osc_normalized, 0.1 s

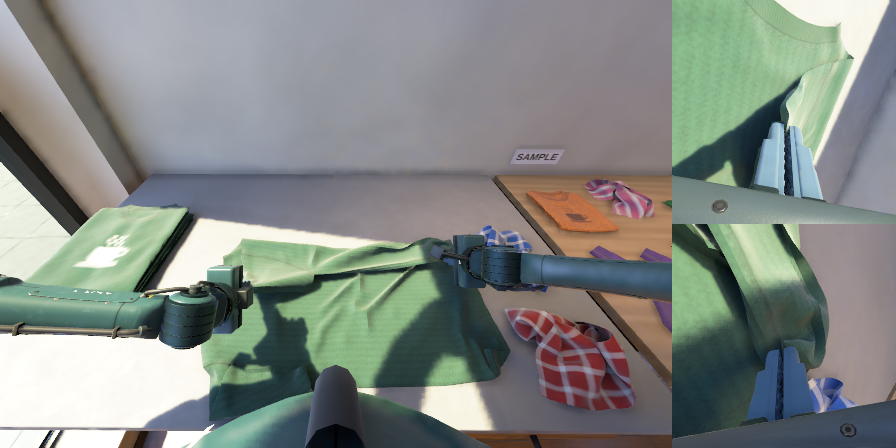R 548 -289 839, 70 0 -71, 71 0 70, 2. L 438 197 870, 72 1 -70, 70 0 72, 3. Base. Head 0 41. Camera 113 0 1336, 75 0 -66, 0 -100 0

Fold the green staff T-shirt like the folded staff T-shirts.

[0.000, 0.000, 0.000, 0.000, 0.000, 0.000, 1.00, 0.000, 0.000, 0.000, 0.000, 0.000, 0.000, 1.00, 0.000, 0.000, 0.000, 0.000, 0.000]
